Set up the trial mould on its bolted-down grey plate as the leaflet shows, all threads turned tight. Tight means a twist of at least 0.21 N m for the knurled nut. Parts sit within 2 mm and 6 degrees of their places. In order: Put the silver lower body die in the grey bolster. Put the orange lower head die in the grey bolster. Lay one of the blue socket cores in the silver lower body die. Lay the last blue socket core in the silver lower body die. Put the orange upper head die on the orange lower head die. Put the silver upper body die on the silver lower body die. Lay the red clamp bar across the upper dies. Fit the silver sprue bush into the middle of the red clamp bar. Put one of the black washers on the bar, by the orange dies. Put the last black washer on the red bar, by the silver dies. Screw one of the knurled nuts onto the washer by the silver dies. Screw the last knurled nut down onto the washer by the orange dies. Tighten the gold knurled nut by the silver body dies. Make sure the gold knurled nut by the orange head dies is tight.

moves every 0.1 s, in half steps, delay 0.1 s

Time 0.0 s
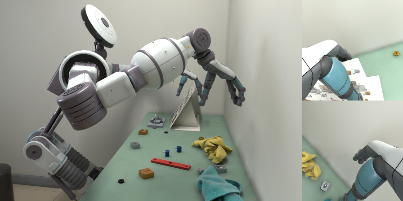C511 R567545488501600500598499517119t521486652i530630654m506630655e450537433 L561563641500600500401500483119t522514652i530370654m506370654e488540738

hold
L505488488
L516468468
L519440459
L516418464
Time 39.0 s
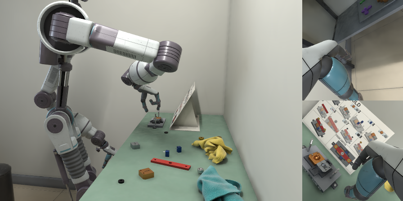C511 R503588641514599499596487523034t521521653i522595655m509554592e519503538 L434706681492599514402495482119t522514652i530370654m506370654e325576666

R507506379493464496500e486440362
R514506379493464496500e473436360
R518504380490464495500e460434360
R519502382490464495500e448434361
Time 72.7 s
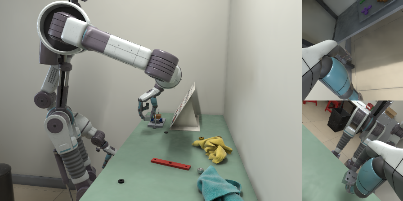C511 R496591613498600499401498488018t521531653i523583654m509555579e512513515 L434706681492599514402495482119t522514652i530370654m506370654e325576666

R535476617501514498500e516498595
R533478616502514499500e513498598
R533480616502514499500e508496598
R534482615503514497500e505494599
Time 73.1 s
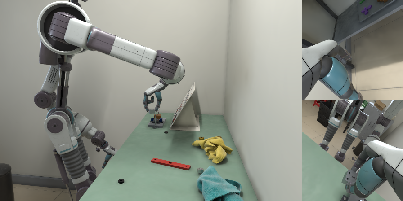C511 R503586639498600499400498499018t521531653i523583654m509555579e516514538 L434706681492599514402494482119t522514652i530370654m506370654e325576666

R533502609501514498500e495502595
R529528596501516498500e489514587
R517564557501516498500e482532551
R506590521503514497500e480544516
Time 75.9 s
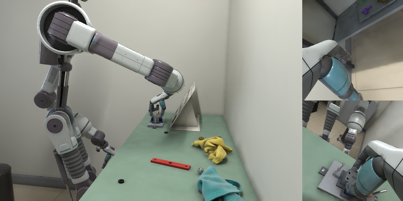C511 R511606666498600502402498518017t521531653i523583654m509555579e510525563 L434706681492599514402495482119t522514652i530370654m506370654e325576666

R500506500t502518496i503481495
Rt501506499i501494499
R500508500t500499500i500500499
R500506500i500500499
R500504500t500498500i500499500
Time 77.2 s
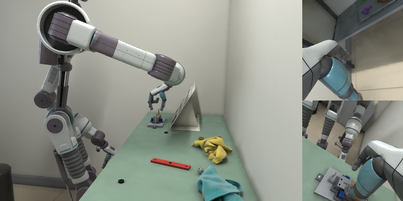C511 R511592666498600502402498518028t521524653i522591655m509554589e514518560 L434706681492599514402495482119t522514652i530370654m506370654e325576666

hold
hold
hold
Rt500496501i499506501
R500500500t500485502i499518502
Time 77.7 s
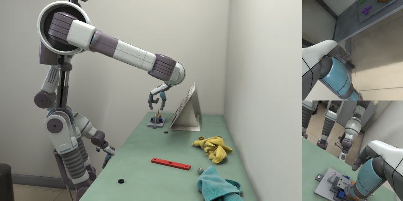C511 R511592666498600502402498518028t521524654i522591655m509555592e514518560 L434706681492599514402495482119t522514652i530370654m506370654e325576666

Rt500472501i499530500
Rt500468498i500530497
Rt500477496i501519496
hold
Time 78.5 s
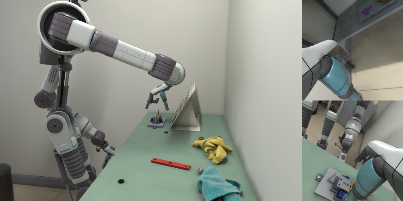C511 R511591666498600502402497518084t521486652i522627654m509555592e514518560 L434706681492599514402495482119t522514652i530370654m506370654e325576666

R503476449500524500500t500509501i500491501e510488422
R507490410500534500500t500511501i500490500e504494375
R509500384500538500500t500511501i500491500e495502351
R509510376501538502500i500491500e483504346
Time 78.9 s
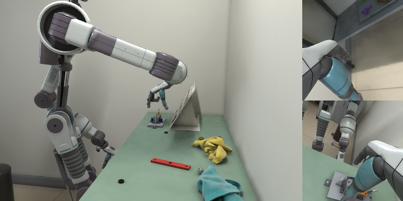C511 R512587653499600502407499538068t521496653i522615655m509555592e515516544 L434706681492599514402495482119t522514652i530370654m506370654e325576666

R509516376499538502500i500490499e471502348
R509512378499538502500t500501498i500489493e462496353
R507512379501538502500t500505499i501489488e453494357
R507516379500538500500t500508500i501496493e446492362
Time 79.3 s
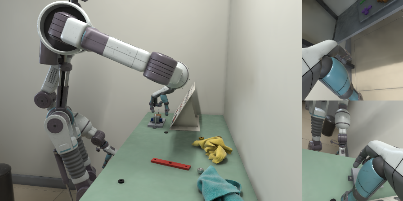C511 R514590626499600502422498563054t522503654i522600650m509555592e510516510 L434706681492599514402495482119t522514652i530370654m506370654e325576666

R509514376498538501500t500509498i501498495e438486370
R509514378499538502500t500510492e432480376
R509514378501538502500t501508491e425476383
R507516379500538500500t500506501i500495498m500500499e421476390
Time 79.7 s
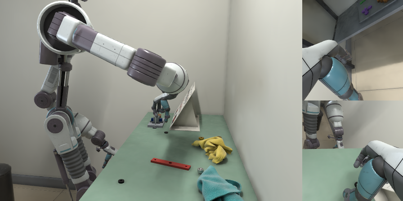C511 R516593599499600502444498583040t522516649i523596643m509555592e497512481 L434706681492599514402495482119t522514652i530370654m506370654e325576666

R509512378500538500500t500497503i500500499m500500501e419472397
R507514379498538501500t500501495e417468406
R507514379498538501500t500505496i500498500m499500500e414466415
R510512380500538500500t500513496i501490498m500500496e414462423
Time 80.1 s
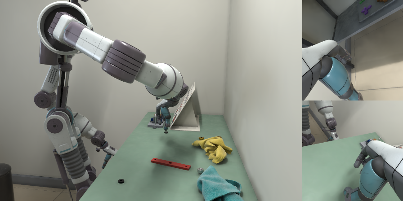C511 R517596572500600502470498596037t523518646i523596642m509555593e479506458 L434706681492599514402495482119t522514652i530370654m506370654e325576666

R510514380500538500500t500500496i500502501m500499500e415460432
R507516379500536500500t500496496m500500501e417460439
R511512378500536500500t500494497i499507501e421458446
R507516379500538500500e426458455
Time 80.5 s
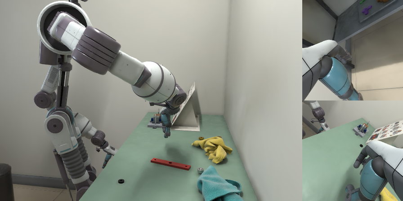C511 R520599545500600502499498600034t523521642i523596643m508554592e460498443 L434706681492599514402495482119t522514652i530370654m506370654e325576666

R507514379500538500500
R510514380500538500500
R508534393498540501500
R506546415498538501500
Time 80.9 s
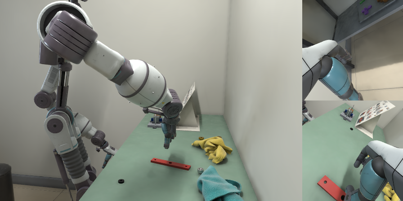C511 R521603519500600503528497596036t523519641i523597642m508555593e444489434 L434706681492599514402495482119t522514652i530370654m506370654e325576666

R504546451500528500500
R502540480499518498500
R501524498
R501506502
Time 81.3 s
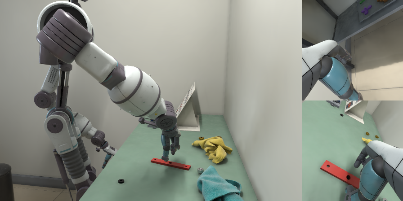C511 R522612509501600502546498589036t523519641i523597642m508555593e440488433 L434706681492599514402495482119t522514652i530370654m506370654e325576666

hold
hold
R499510504t501502496i501498497
R501522510t501505492i501495493
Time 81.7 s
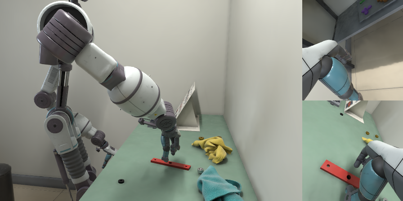C511 R522612510501600502546498589036t523519641i523597642m508555593e440488433 L434706681492599514402495482119t522514652i530370654m506370654e325576666

R502540512t501508493i502492494
R503550511t501510496i502491496
R500544508t500509499i501490499
R501528504i501490500
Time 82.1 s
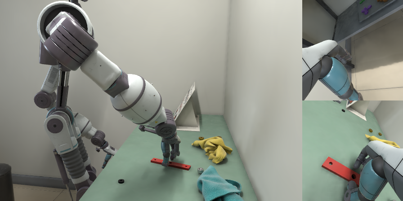C511 R522621512501600502545498589021t524529633i525587635m508555593e444493435 L434706681492599514402494482119t522514652i530370654m506370654e325576666

R500514500t500504500i500495500
Rt500491502i500499500
Rt501503498i501494498m500500499
Rt501511496i502487495m500499496
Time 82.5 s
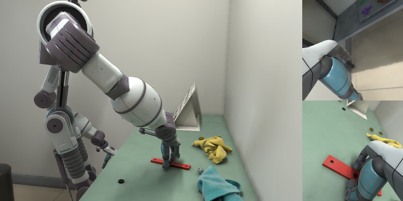C511 R523623512501600502546498589017t524530633i526581635m508555592e445495436 L434706681492599514402495482119t522514652i530370654m506370654e325576666

R498506499500498500500t502519494i503483492
Rt502518494m500500496
R500506500t502520493i504480491m500500496
Rm500500496
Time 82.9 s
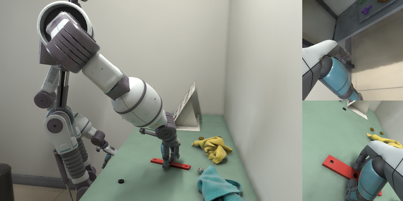C511 R523623512501600502545498589014t524533633i526580635m508554588e445495436 L434706681492599514402495482119t522514652i530370654m506370654e325576666

Rm500500496
hold
Rm500500496
R498504501
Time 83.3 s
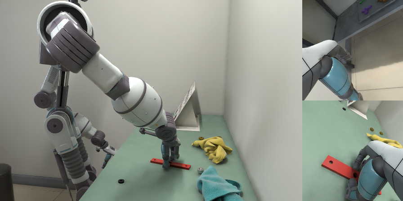C511 R523623512501600502545498589013t525534633i528580635m508554583e445495436 L434706681492599514402495482119t522514652i530370654m506370654e325576666

R498492501m500501497
R500472500498500501500
R502432501494500502500
R501404510489502505500t502519491i502480489m500501499
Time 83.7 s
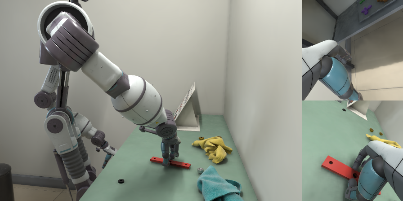C511 R523619512501600501545499589013t524534634i528579636m508555580e444494435 L434706681492599514402495482119t522514652i530370654m506370654e325576666

R496410543491510505500
R495432575495518504500
R495458593499522502500e526504511
R496476599500522500500e529524514
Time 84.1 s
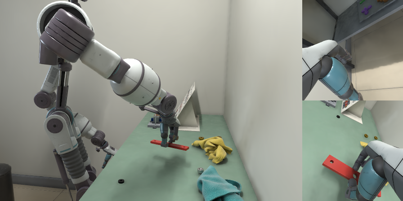C511 R522602523498600496553505585014t525533634i526580636m508556579e442488433 L434706681492599514402495482119t522514652i530370654m506370654e325576666

R494484604501524498500
R491486609505526496500
R493482615507526494500
R489484618505528494500
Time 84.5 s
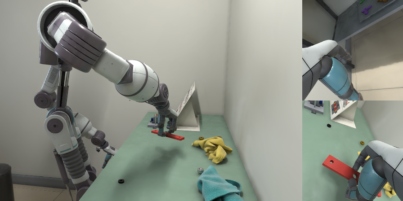C511 R521598547498600498567502574014t525533634i526580636m508556579e450495437 L434706681492599514402495482119t522514652i530370654m506370654e325576666

R490484620503528495500
R493482621503528495500
R491484622501528498500e566588574
R491484624500528500500e573590591
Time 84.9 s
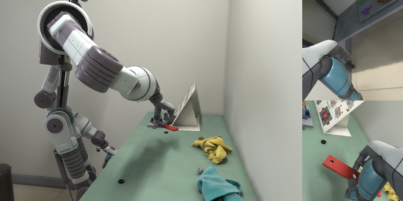C511 R519595573501600501581498558014t525533634i526580636m508556579e460512448 L434706681492599514402495482119t522514652i530370654m506370654e325576666

R491484624499528498500e571592604
R491482624499526498500e567590618
R489484622498526501500e564586629
R489486622498528501500e559580641
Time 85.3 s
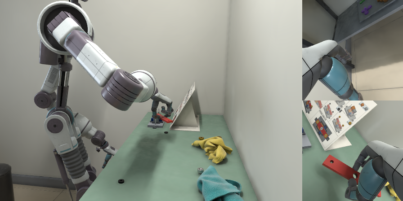C511 R517592600502600501592498540014t525533634i526580636m508556579e475531469 L434706681492599514402495482119t522514652i530370654m506370654e325576666

R489486622498528499500e553572649
R489484624498526499500e551556656
R491484624498526501500e550540658
R491484624498528501500e538532660
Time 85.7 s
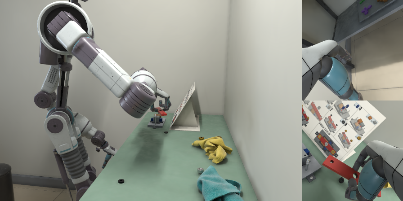C511 R516588626502600500598498520014t525533634i526580636m508556579e487546501 L434706681492599514402495482119t522514652i530370654m506370654e325576666

R491486622498528499500e522530663
R489484624499526498500e511524662
R489486622500526500500e502518658
R489486622499526498500e493510657
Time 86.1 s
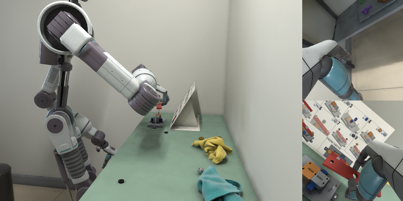C511 R514585653502600500600498498014t525533634i526580636m508556579e493553536 L434706681492599514402494482119t522514652i530370654m506370654e325576666

R491500609499524498500e484506636
R493542575500516500500e475514585
R496572537500508500500e474520537
R498564509
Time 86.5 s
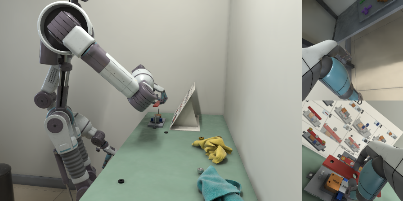C511 R513590673502600499598497483014t525533634i526580636m508556579e489555564 L434706681492599514402494482119t522514652i530370654m506370654e325576666

R499538498
R499518496
hold
hold
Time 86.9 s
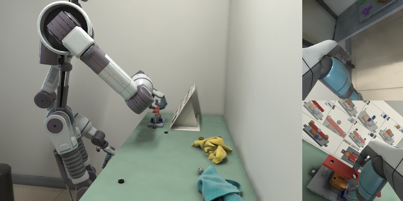C511 R512598674503600500598497482014t525533634i526580636m508556579e486558564 L434706681492599514402495482119t522514652i530370654m506370654e325576666

hold
hold
R500498500
R500498500
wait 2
R499502498501498504500
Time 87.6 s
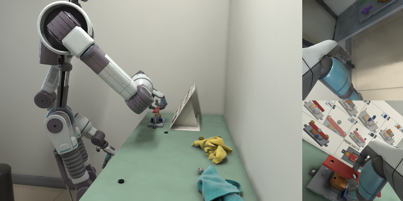C511 R512598674503600500598497483014t525533634i526580636m508556579e486558564 L434706681492599514402495482119t522514652i530370654m506370654e325576666

R499506498502494506500
R500508500
R500506500502498501500
R498508501
